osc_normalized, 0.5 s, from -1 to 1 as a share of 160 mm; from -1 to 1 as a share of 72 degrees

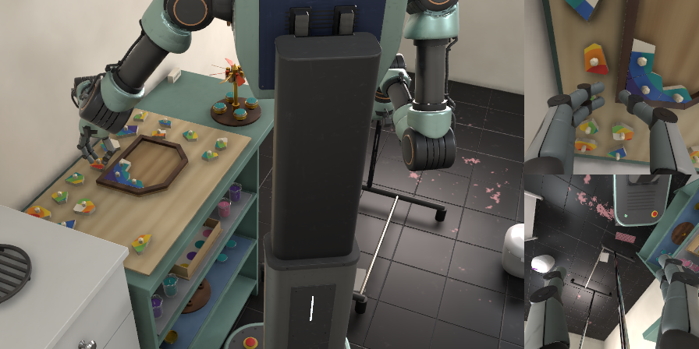R 259 -242 969, 0 0 -100, 0 100 0, 126, tips 0 -75 146, 12 74 147, -12 74 147. L 381 539 876, 1 5 -100, -44 -90 -5, 19, tips 0 19 145, 12 -18 147, -12 -17 146. Base. Camera -1055 220 1955, 77 -9 -63, -10 -99 1

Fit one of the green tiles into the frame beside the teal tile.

[0.001, 0.002, 0.001, 0.000, 0.000, 0.000, -1.00, 0.000, 0.000, 0.000, 0.000, 0.000, 0.000, 0.000, 0.000, 0.000, -0.122, 0.388, -0.077, -0.036, -0.001, 0.291, 0.69, 0.000, 0.000, 0.000, 0.000, 0.000, 0.000, 0.000, 0.000, 0.000, 0.000, 0.000, 0.000]
